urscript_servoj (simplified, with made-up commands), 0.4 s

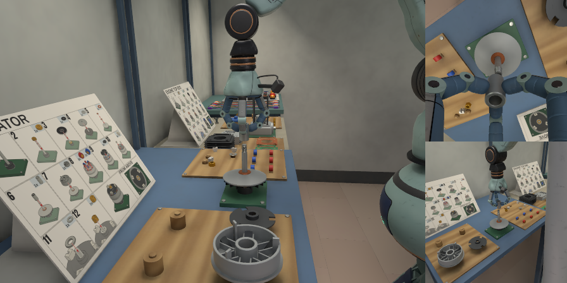R joints -19 12 115 -3 47 -29, 389 133 158, 0 0 -100, 64 77 0, 19, tips 0 -18 131, 15 8 131, -15 8 132. Torso joints 287. Base. Camera 97 789 342, 48 -83 -27, -87 -49 -4
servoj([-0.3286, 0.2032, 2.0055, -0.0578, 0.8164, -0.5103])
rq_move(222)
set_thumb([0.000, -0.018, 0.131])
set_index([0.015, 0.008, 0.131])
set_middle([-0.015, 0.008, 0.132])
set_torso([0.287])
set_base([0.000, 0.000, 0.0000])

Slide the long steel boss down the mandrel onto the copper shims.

servoj([-0.3365, 0.2027, 2.0082, -0.0513, 0.8161, -0.5061])
rq_move(248)
set_thumb([0.000, -0.012, 0.128])
set_index([0.006, 0.004, 0.126])
set_middle([-0.006, 0.003, 0.126])
